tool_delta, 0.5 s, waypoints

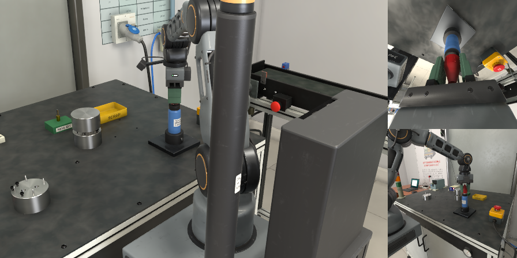R -46 492 1211, -1 100 0, -5 -1 100, 31. Base. Camera 660, 1 44 90, 100 -3 0

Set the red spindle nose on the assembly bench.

R500499498500499389469 B500500500
